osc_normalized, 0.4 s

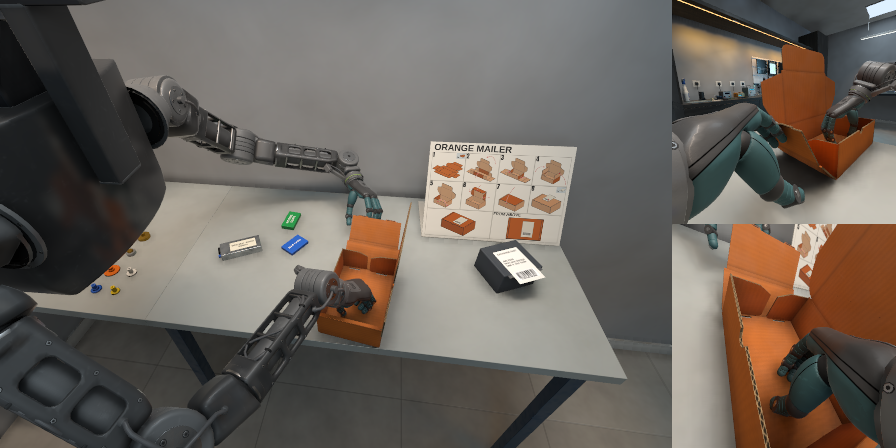R 476 90 868, -3 6 -100, 77 64 1, 30, tips 15 24 125, 21 69 126, 3 69 125, -12 69 121. L 481 357 934, -7 -70 -71, -74 51 -43, 67, tips 15 -5 125, 21 -88 125, 4 -88 126, -13 -89 122. Base. Camera 505 -424 1607, -9 75 -66, 99 10 -2

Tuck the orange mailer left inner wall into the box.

[0.000, 0.000, 0.000, 0.000, 0.000, 0.000, 0.32, 0.000, 0.000, 0.000, 0.000, 0.000, 0.000, 0.000, 0.000, 0.000, 0.000, 0.000, 0.000, 0.065, -0.079, 0.080, 0.150, -0.231, -0.343, -0.40, 0.000, 0.000, 0.000, 0.000, 0.000, 0.000, 0.000, 0.000, 0.000, 0.000, 0.000, 0.000, 0.000, 0.000, 0.000]
